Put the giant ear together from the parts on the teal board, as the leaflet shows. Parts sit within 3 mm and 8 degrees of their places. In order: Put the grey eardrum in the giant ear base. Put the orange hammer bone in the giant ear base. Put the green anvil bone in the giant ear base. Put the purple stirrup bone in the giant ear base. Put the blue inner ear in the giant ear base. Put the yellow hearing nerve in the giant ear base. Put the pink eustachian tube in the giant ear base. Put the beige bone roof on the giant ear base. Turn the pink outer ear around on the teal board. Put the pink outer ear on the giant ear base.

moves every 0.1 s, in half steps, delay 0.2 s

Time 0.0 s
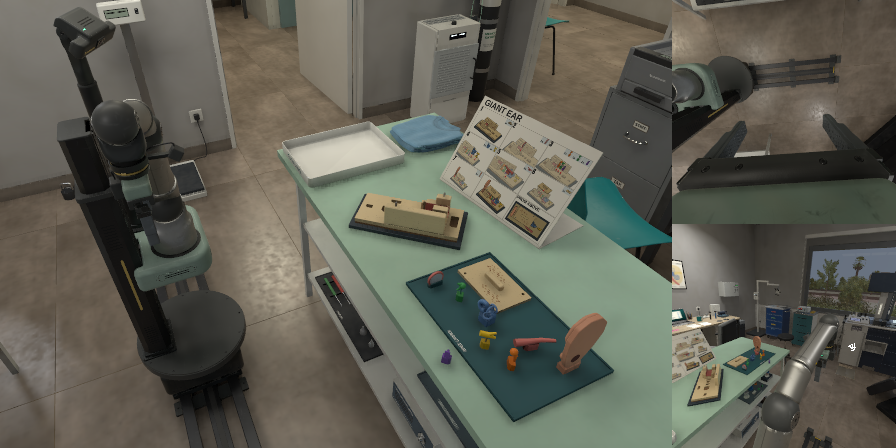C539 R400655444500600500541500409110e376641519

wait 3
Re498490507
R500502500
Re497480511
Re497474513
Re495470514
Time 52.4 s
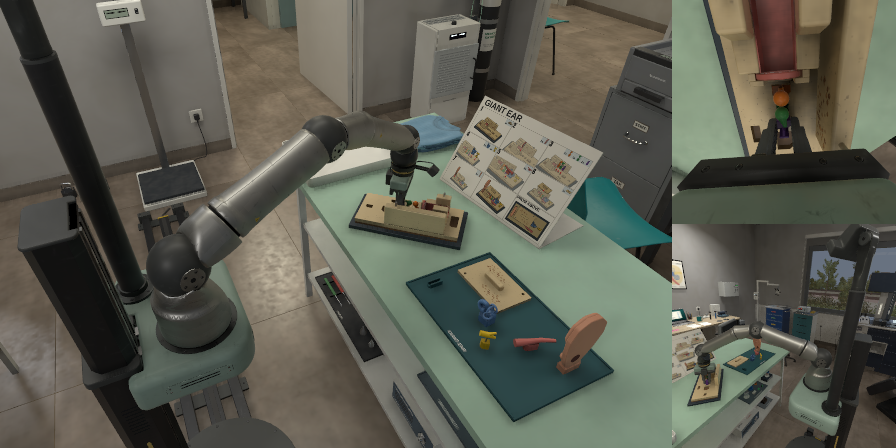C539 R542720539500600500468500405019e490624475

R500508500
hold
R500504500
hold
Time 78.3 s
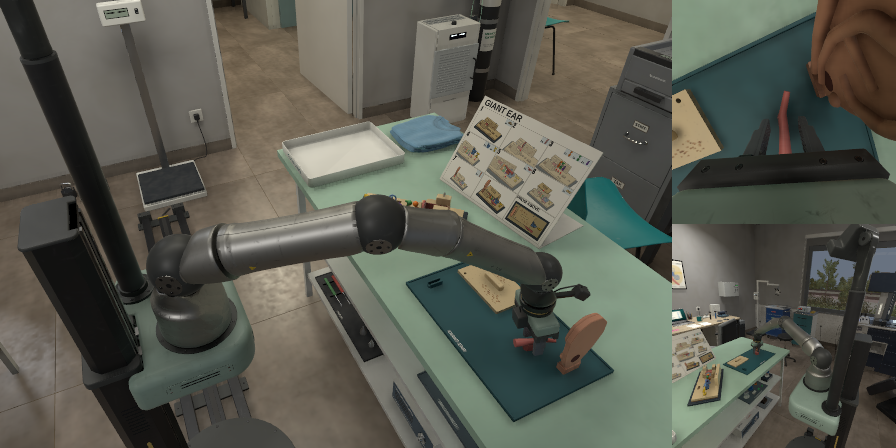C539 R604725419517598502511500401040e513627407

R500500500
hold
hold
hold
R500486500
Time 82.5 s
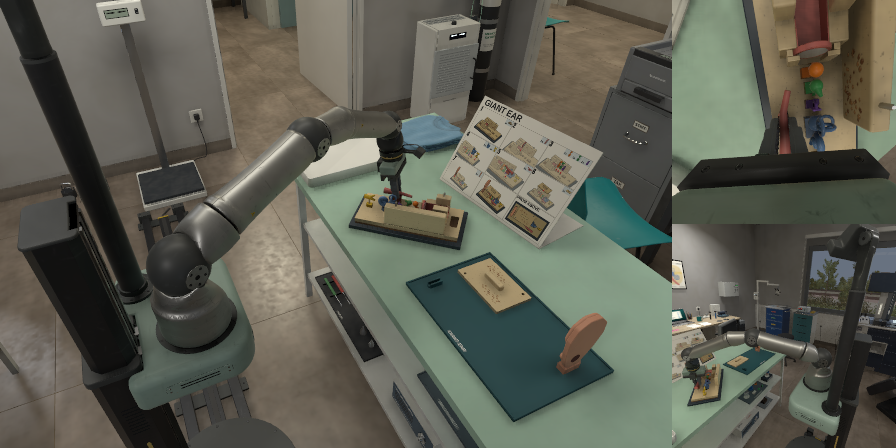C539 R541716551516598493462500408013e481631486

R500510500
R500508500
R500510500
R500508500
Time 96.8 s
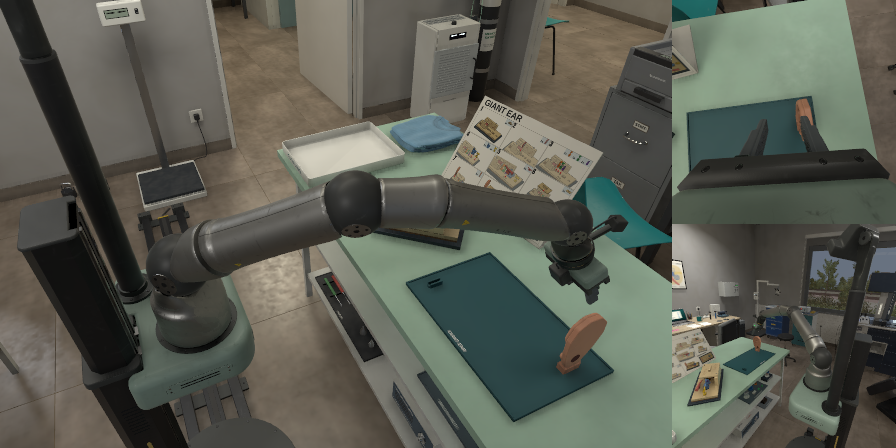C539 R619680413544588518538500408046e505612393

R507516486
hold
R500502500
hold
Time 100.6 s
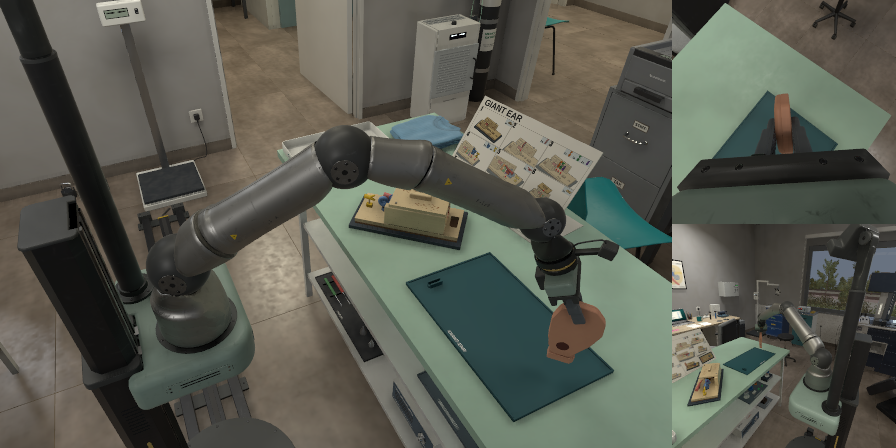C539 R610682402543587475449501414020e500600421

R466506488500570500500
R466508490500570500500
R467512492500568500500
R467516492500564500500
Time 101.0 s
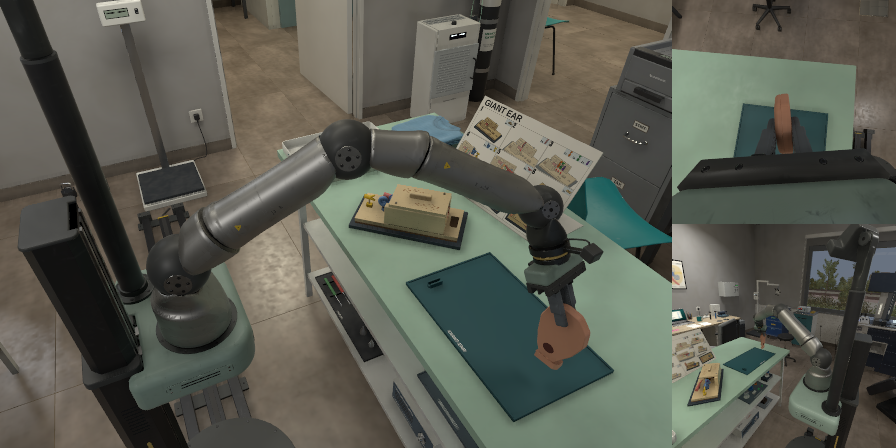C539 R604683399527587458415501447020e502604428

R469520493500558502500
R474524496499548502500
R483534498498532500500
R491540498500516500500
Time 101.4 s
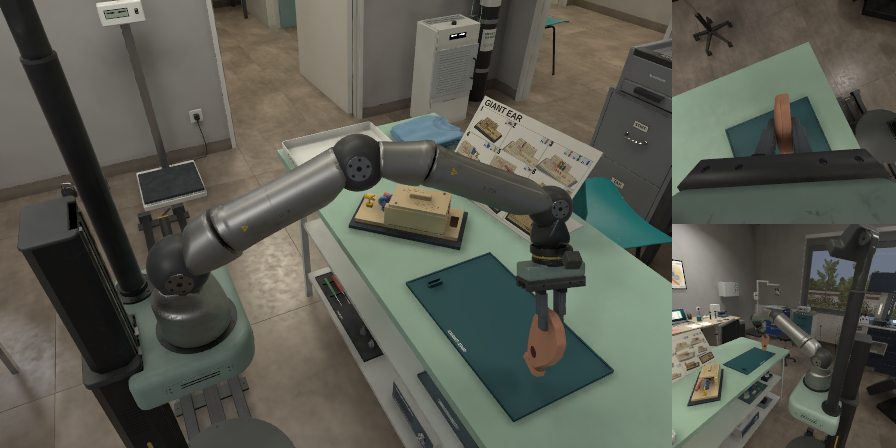C539 R596687398501587450400500499020e508616432

R498534499500506500500
R498522500500502500500
R499508502
R500502500
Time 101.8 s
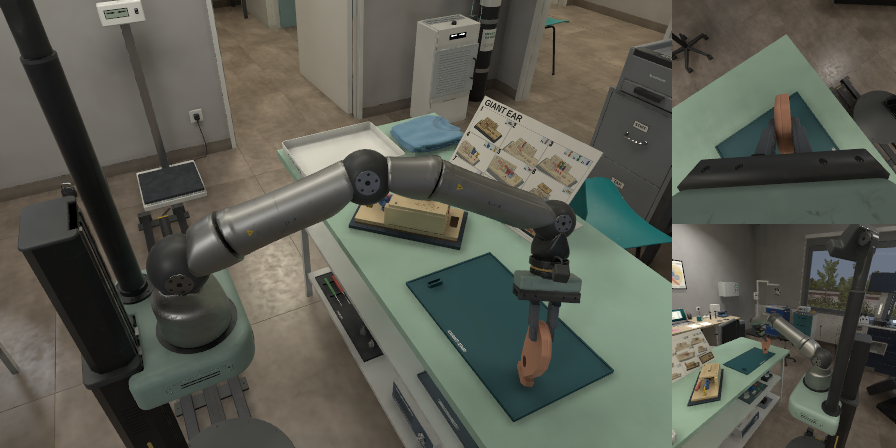C539 R594694397495587450401500510020e510620432

hold
hold
hold
R498502499
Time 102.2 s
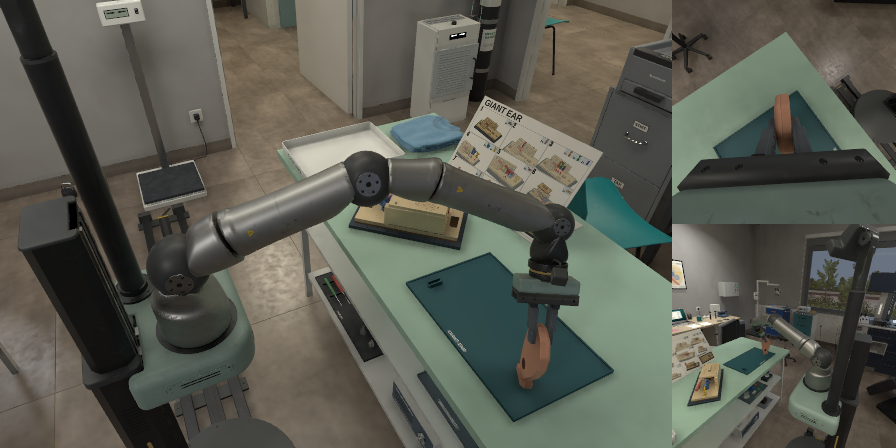C539 R594695397495587450401500510020e510621432

R497504497
R497504497
R500504498
R500504500
R500504500
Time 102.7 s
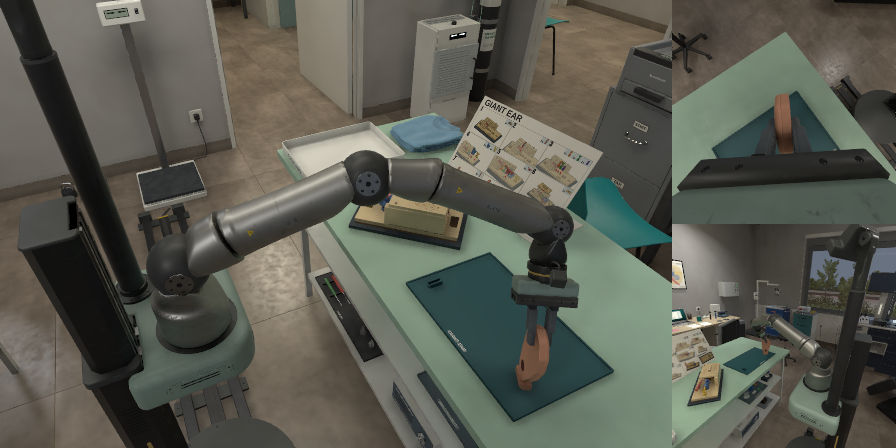C539 R593696397495587450401500510020e510621432

hold
hold
R500504500500500500516
hold
hold
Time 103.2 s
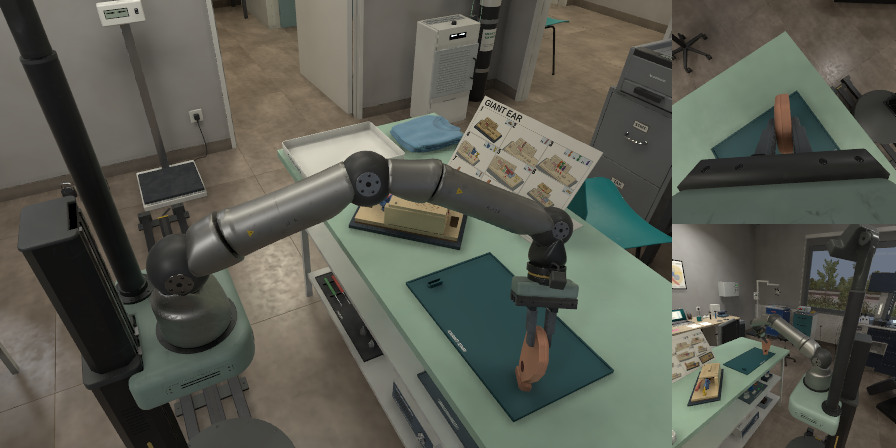C539 R593697397495587450401500510020e510621432

hold
hold
hold
R500486500
R500468500
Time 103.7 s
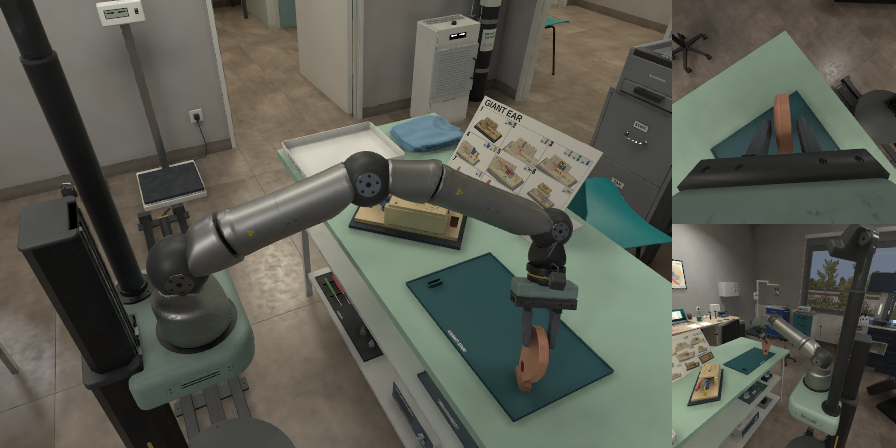C539 R593697397495587450401500510036e510621432

R500448500
R500438500502500500511
R500450500516500498500
R500470500534500497500
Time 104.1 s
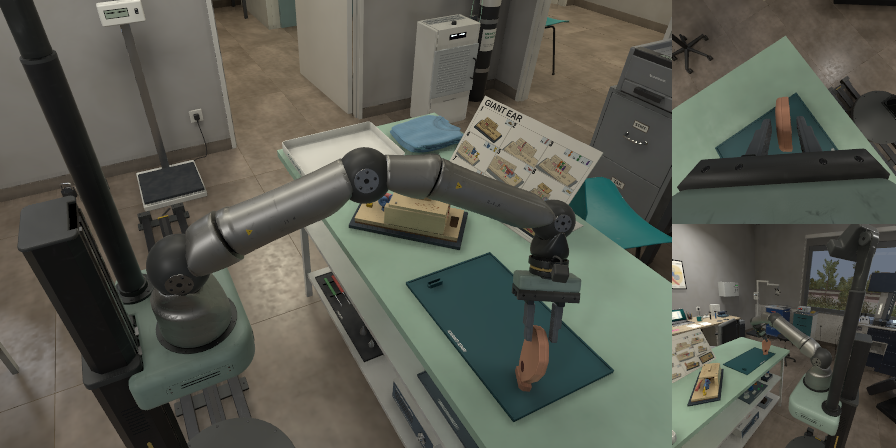C539 R594689397495587450401500510036e508616431

R500484498551500497500
R500490500563500496500
R500494502568500493500
R502496501570500492500
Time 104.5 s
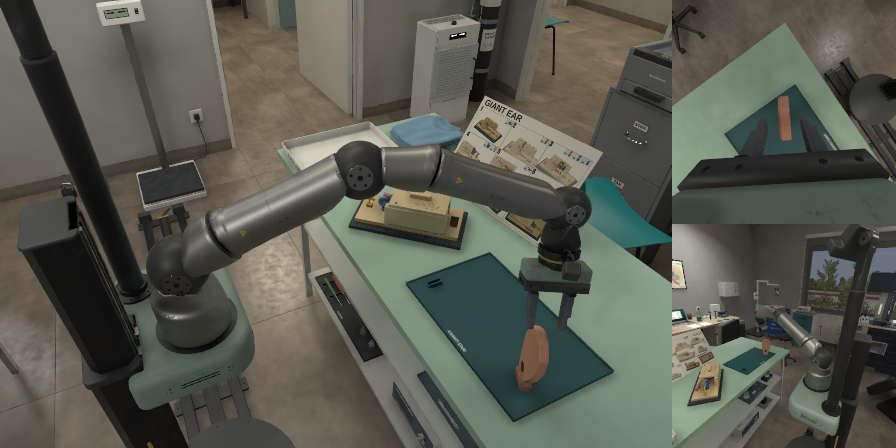C539 R593683397497598478401500510047e506609417

R502498501564500494500
R502502500557500496500
R500504502547500496500
R500506500536502497500
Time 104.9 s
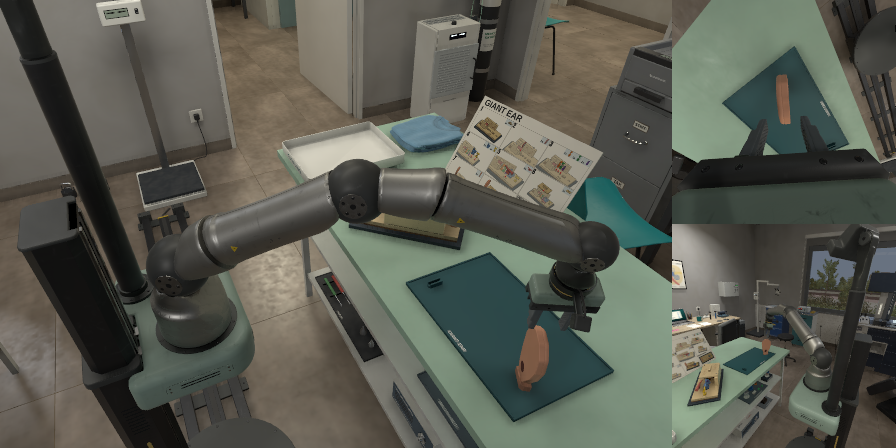C539 R594682397503596527401500510047e505610398

R500510500524500498500
R502510500512500499500
hold
R498502500502500500500
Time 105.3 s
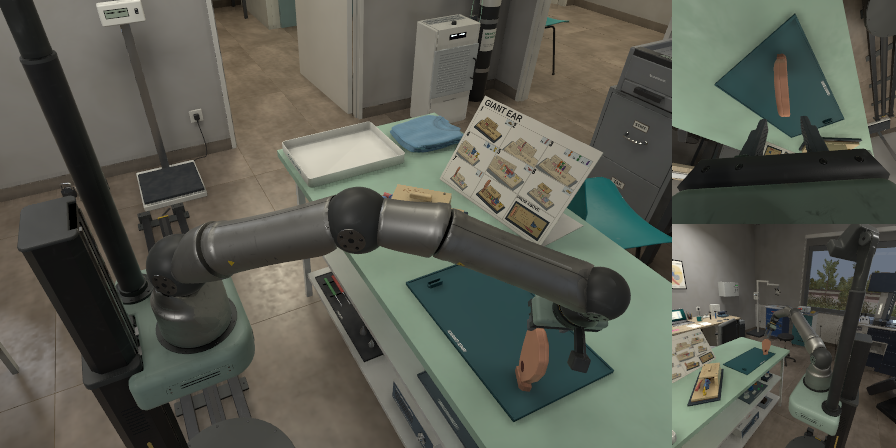C539 R594683397505588548401500510047e505613391

hold
hold
R500516500
R500534498
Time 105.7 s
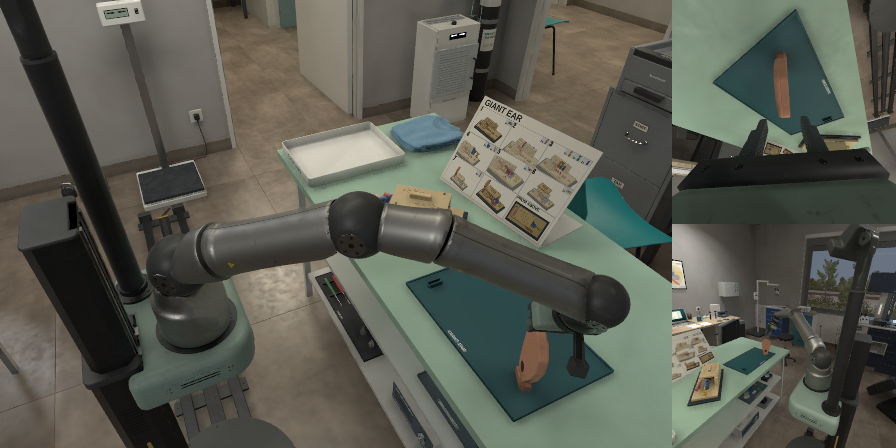C539 R594684397505587550401500510047e505613390

R498550499
R498554499
R500544498
R500528498
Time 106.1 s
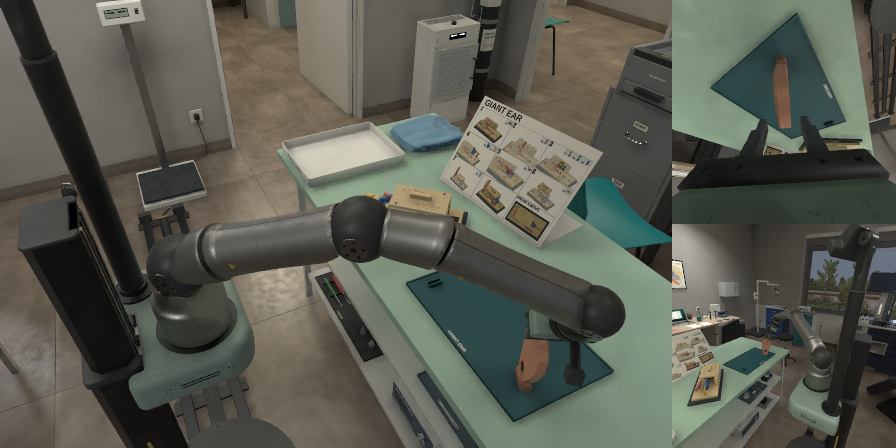C539 R593692397505587550401500510047e506617389

R500512500
hold
hold
R500500500500500500460
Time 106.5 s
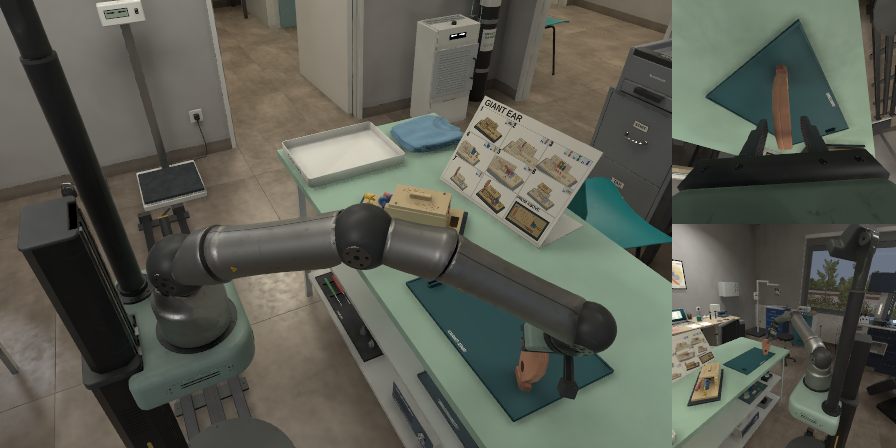C539 R593697397505587550401500510047e507618389

R500500500500500500460
R500500500500500500471
hold
hold
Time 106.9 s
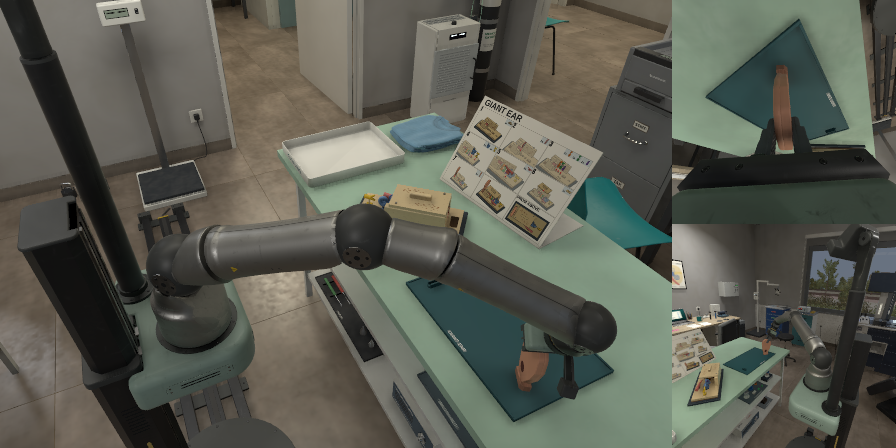C539 R593697397505587550401500510020e507618389

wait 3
R500486500
R499468504
R497442519
R496426540500502500500
R491426570500504500500
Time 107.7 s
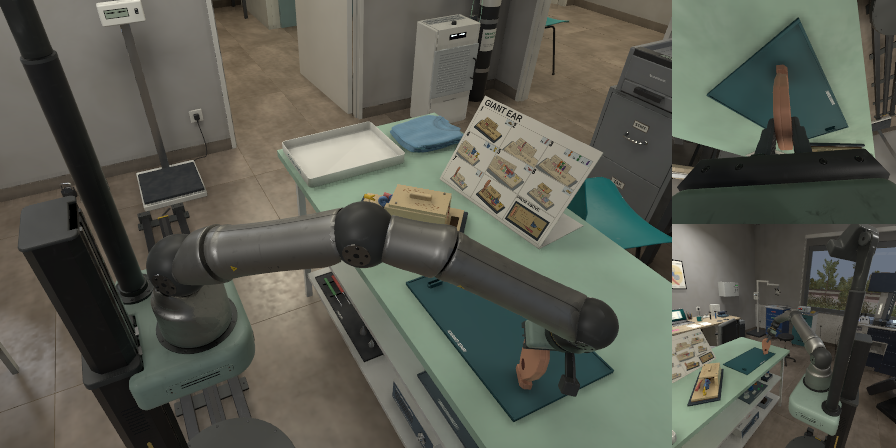C539 R593694397505587550401500510020e506617390

R487434596500504500500
R488444613500506500500
R487456617500506500500
R485464619500506500500
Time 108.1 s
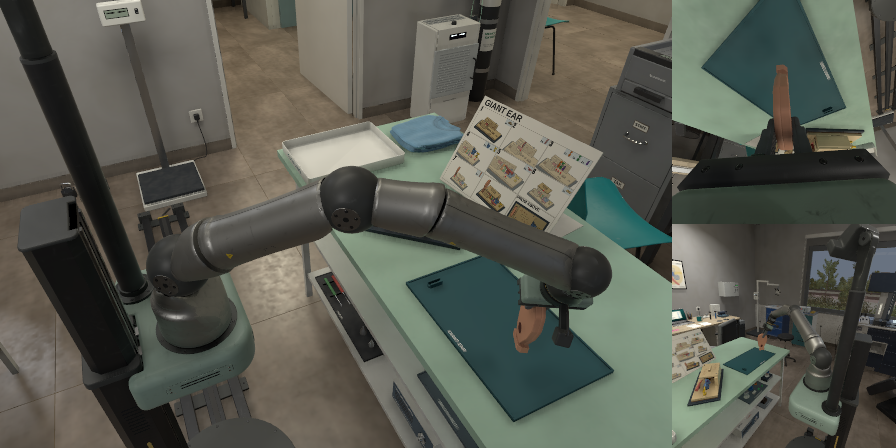C539 R592679412507587549401500513020e502604398

R486470621500506500500
R486474621500506500500
R486478621502506500500e483480548
R484480622502506500500e485486547
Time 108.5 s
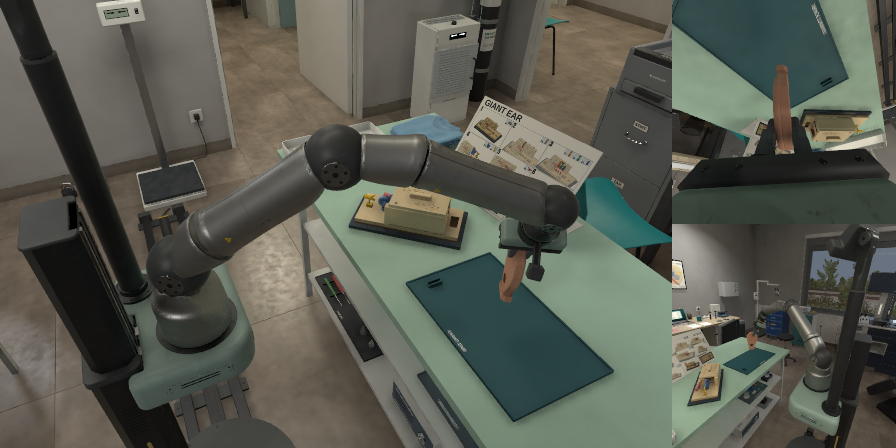C539 R589671439509587548402501518020e497595411

R486484621500506500500e489492554
R485488626500506500500
R485490626500508500500
R486492623500508500500
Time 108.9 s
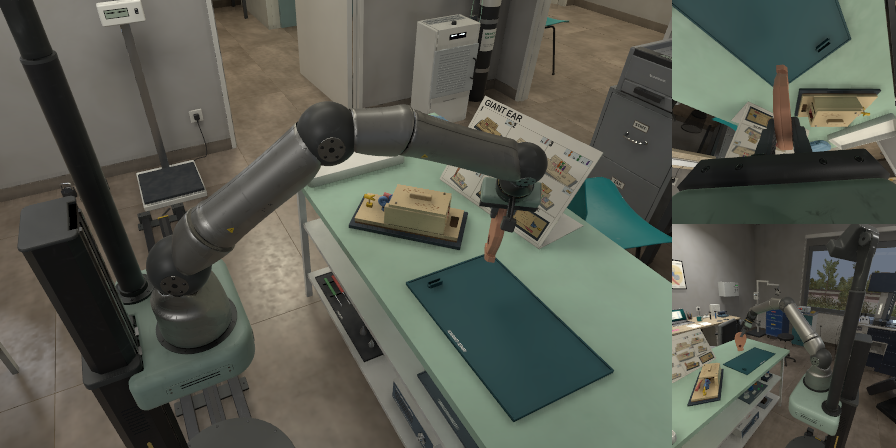C539 R586667466511587548403500522020e494592423

R486496623500506500500
R486502621500506500500
R485504619502506500500
R488508606502506500500
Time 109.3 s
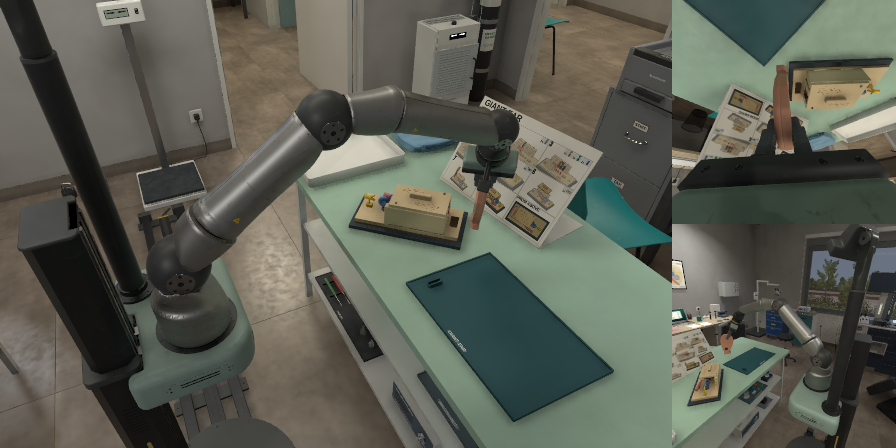C539 R583666498514587547404500528020e492595441

R490514589500506500500
R492524566
R494534543
R499550519
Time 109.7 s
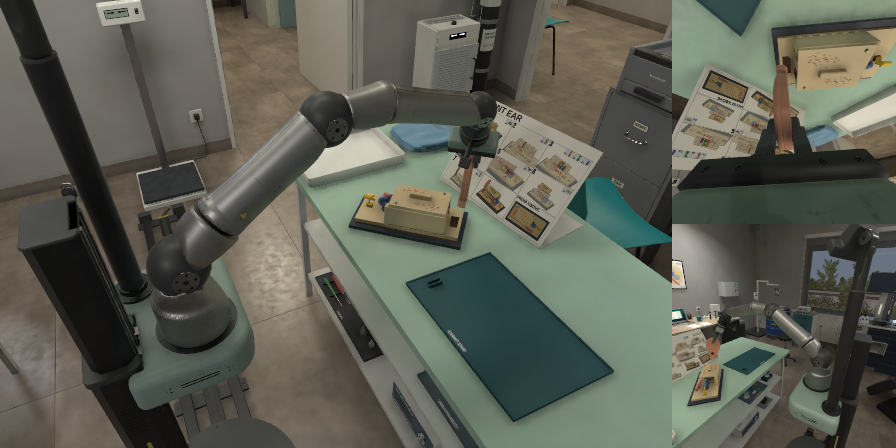C539 R581668520516587546405500532020e493603452

R499566504
R500566500
R500556498
R500538498
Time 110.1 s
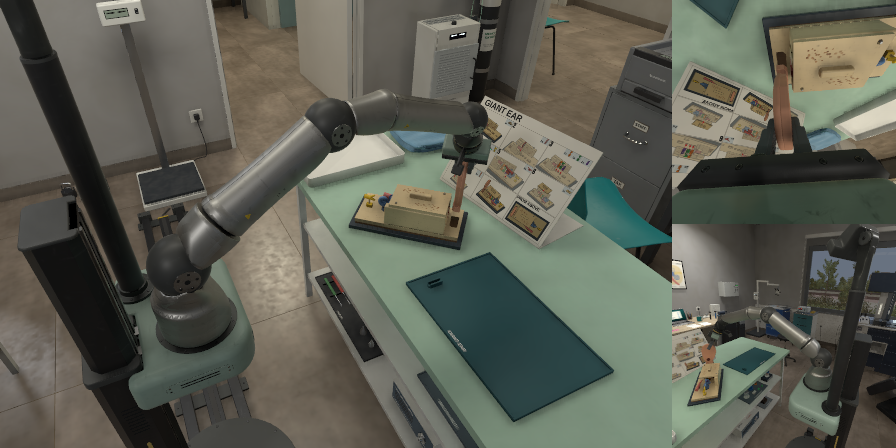C539 R581681524516587547405500533020e495607454

R500522498
R500508500
hold
hold
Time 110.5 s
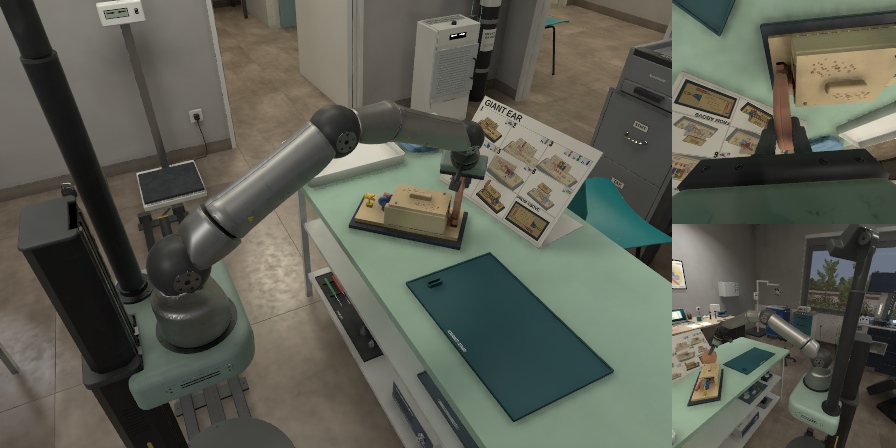C539 R581689524516587547405500533020e496609455

hold
R500500498500502500500
R498504499
R498506499502502500500
R500506500
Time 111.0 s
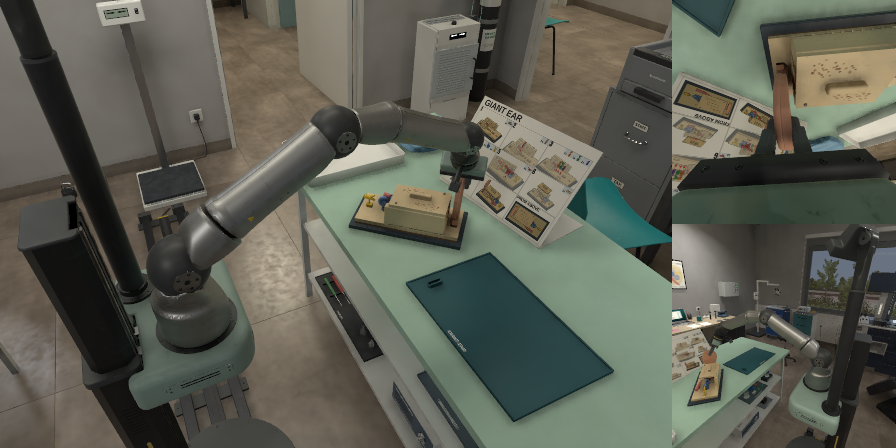C539 R581689524516587546406500533020e496609455

R500508498
R500508500
R500508500
R500508500
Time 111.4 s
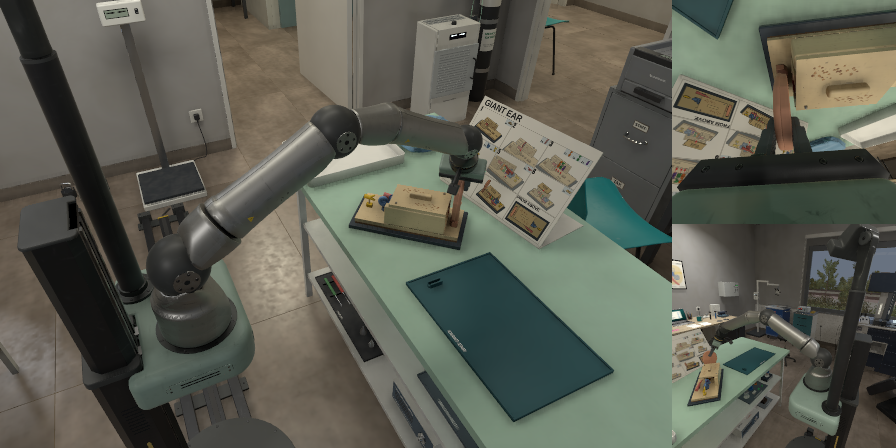C539 R580691524517587547406500534020e496610455

R500508500
R500506500
R500504500
R500502498
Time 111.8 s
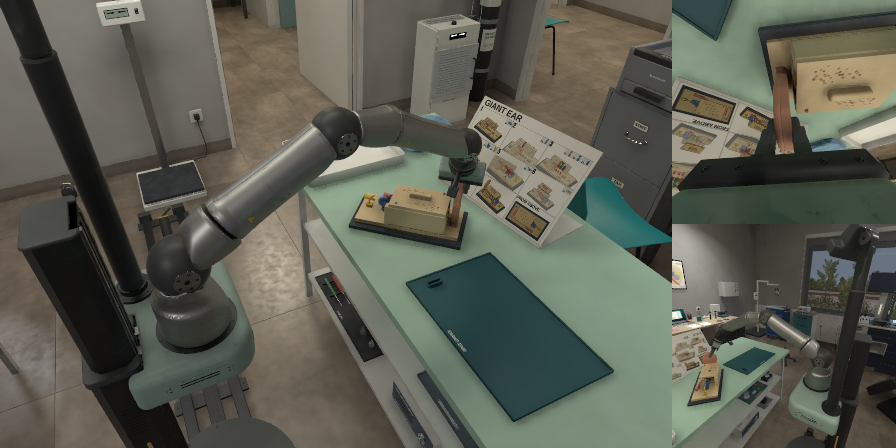C539 R580693524517587547406500534020e497610455

hold
hold
hold
R500502500500500500525
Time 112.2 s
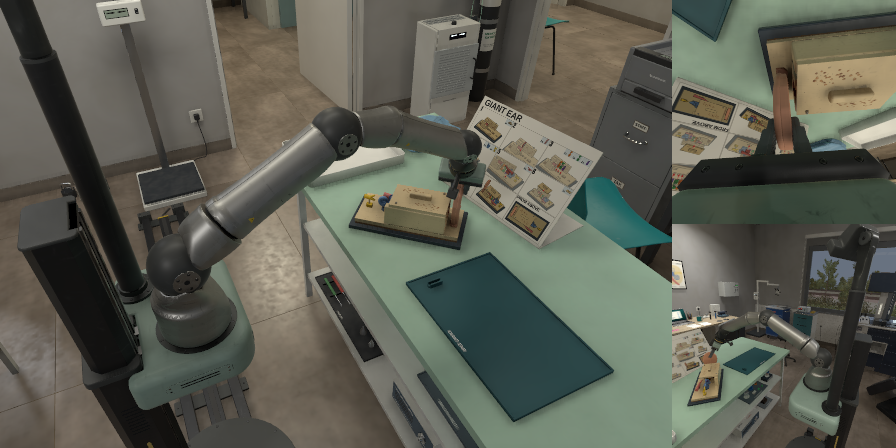C539 R580693524517587547406500534020e497610455

hold
hold
hold
R498492500
R500478500
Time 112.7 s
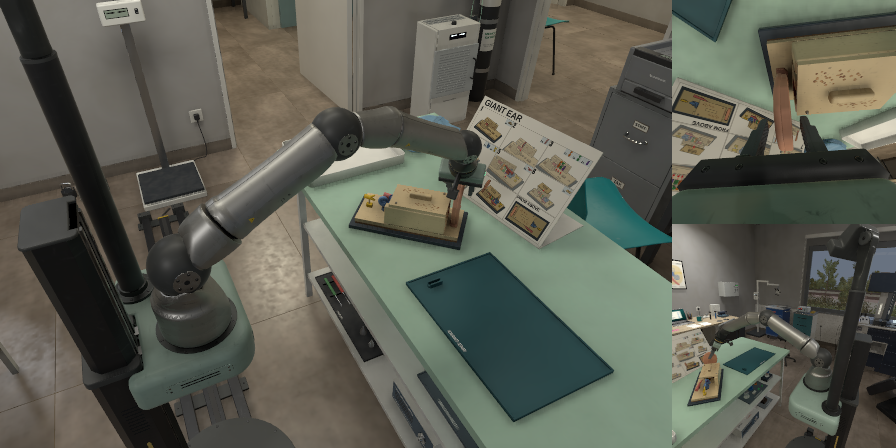C539 R580694524517587547406500534045e497610455

R500460500
R500442500
R488434493
R470438479
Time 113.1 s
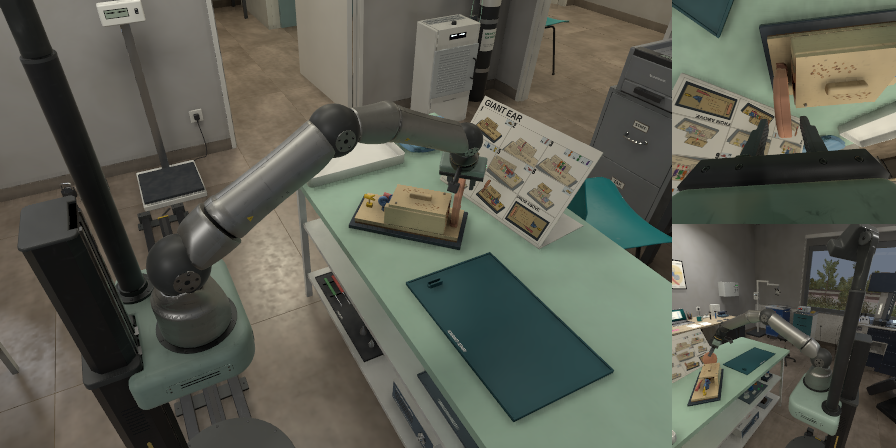C539 R580685524517587547406500534045e495607454

R452448465
R435458455
R434468453
R443478461
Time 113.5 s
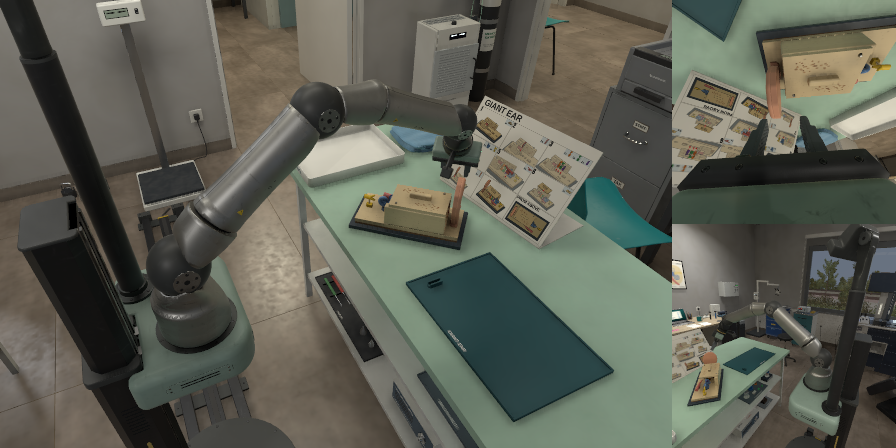C539 R570673517517586547406500534045e485592448

R458488474
R473492482
R487496489
R497500495498500500500
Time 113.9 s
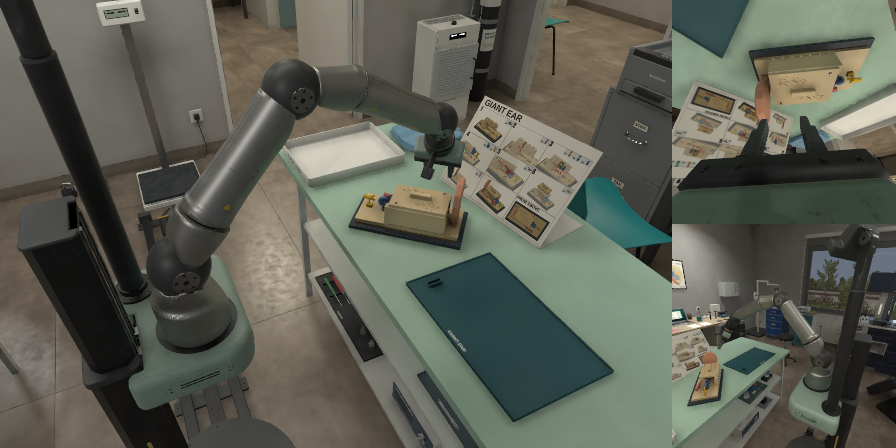C539 R561670511517586547406500534045e478583443

Re503500495
hold
R500500500
hold
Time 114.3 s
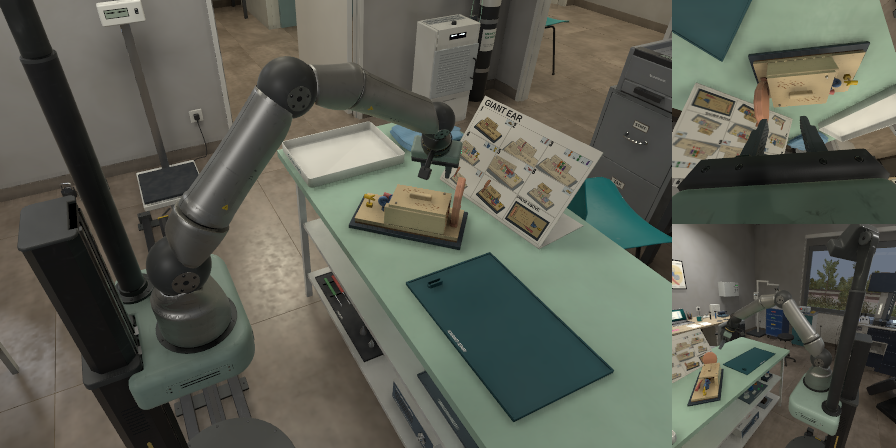C539 R560670510517587547406500534045e477582442

hold
hold
hold
hold
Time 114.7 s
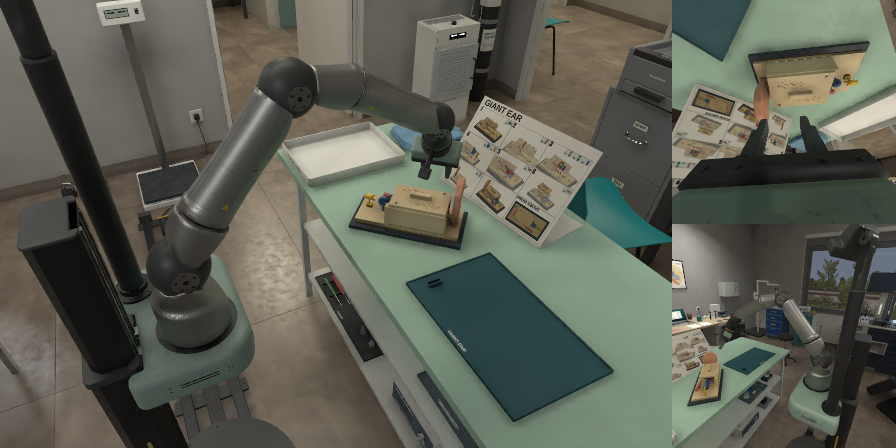C539 R559670510517587547406500534045e477582442

hold
hold
hold
hold
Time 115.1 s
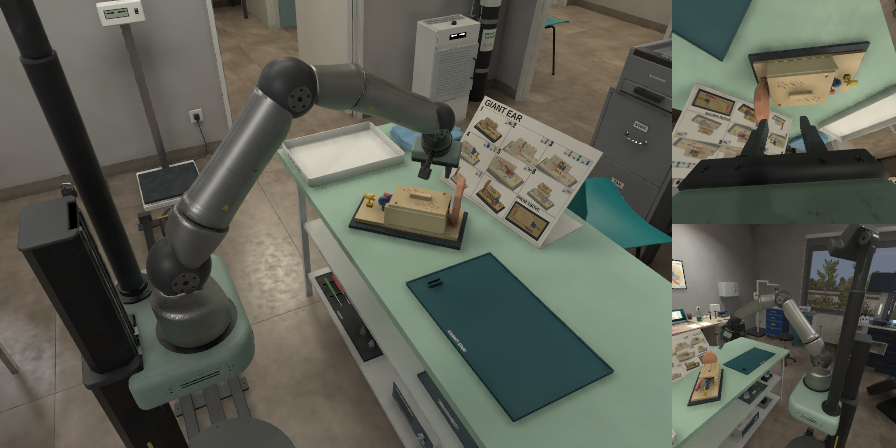C539 R559670510517587547406500534045e477582442

hold
hold
hold
hold
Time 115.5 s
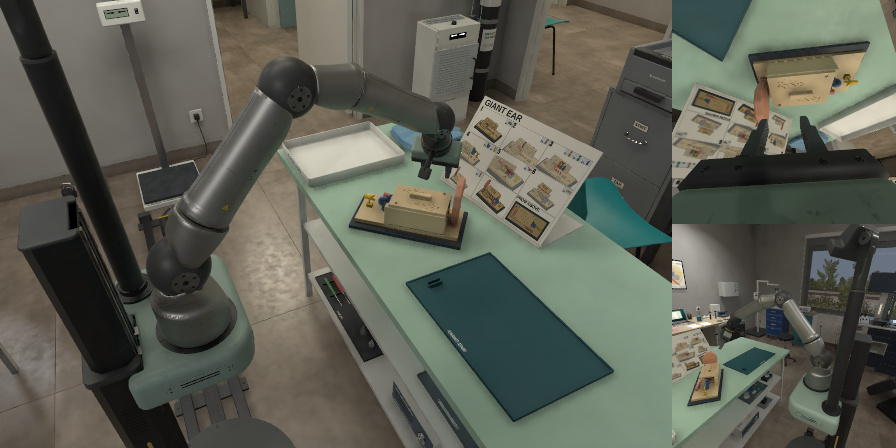C539 R559670510517587547406500534045e477582442

done
